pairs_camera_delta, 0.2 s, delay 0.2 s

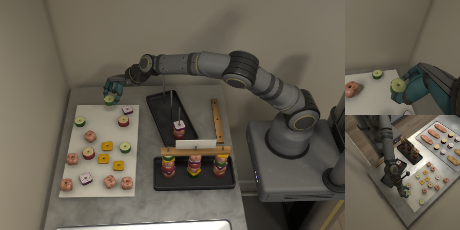R -219 -57 1333, -36 84 40, -73 -52 44, 19, tips 13 17 105, 12 61 105, 5 36 57. Base. Camera 1055, 1 -66 -75

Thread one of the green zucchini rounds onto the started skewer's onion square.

position x=+107 y=-1 z=-64 rotation rx=+0.4 ry=-14.0 rz=-16.7 grip=-15 thumb thumb_x=+1 thumb_y=+14 thumb_z=-2 index index_x=+2 index_y=-14 index_z=-3 middle middle_x=+0 middle_y=+1 middle_z=-3 | base forward=+0 left=+0 turn_left=+0.0
